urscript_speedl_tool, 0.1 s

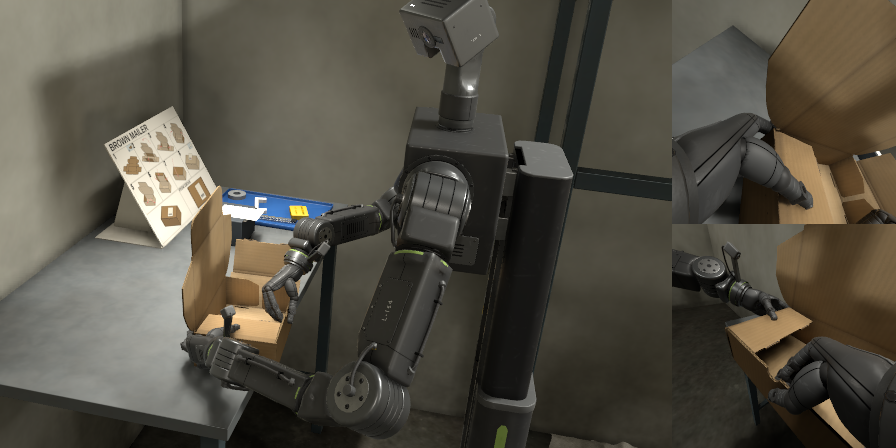R -56 786 1313, 19 82 -54, -94 0 -33, 1, tips 14 25 104, 17 40 104, 4 36 103, -9 35 100, -23 40 92. L -184 770 1223, 19 22 96, 94 -33 -11, 81, tips 14 4 104, 20 -90 104, 6 -89 106, -8 -33 55, -18 -33 50. Base. Camera 1699, 3 39 92, 100 -7 0

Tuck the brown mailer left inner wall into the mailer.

speedl(in_tool([0.000, 0.000, 0.000, 0.00, 0.00, 0.00]), a=5) # right
rq_move(246) # right
set_thumb([-0.004, -0.016, -0.005]) # right
set_index([0.001, 0.011, -0.001]) # right
set_middle([0.000, 0.017, 0.000]) # right
set_ring([0.000, 0.011, 0.000]) # right
set_little([0.000, 0.011, 0.000]) # right
speedl(in_tool([0.000, 0.000, 0.000, 0.00, 0.00, 0.00]), a=5) # left
rq_move(0) # left
set_thumb([0.041, 0.014, 0.000]) # left
set_index([0.000, 0.000, 0.000]) # left
set_middle([0.000, 0.000, 0.000]) # left
set_ring([0.000, 0.000, 0.000]) # left
set_little([0.000, 0.000, 0.000]) # left
set_base([0.000, 0.000, 0.00])
